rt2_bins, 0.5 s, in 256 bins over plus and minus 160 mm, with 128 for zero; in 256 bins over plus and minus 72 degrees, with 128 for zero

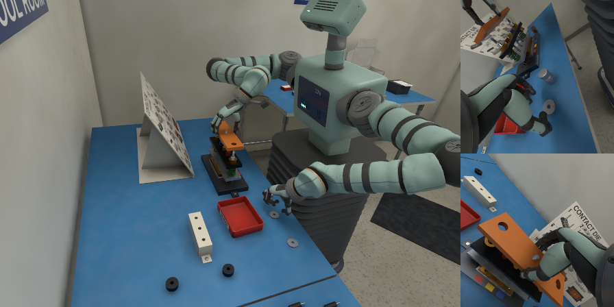R 437 6 177, 0 0 -100, 100 1 0, 49, tips 13 8 105, 17 70 105, 3 70 106. L 348 251 30, 0 -1 -100, -51 86 -1, 26, tips 13 -13 90, 13 -66 92, 5 -36 63. Base. Camera 732 786 619, -32 -78 -53, -94 33 7

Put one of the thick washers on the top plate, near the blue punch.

0 128 128 128 128 128 128 145 127 128 128 129 128 129 128 128 128 127 128 125 129 128 128 172 128 128 128 128 128 128 128 128 128 128 128 128
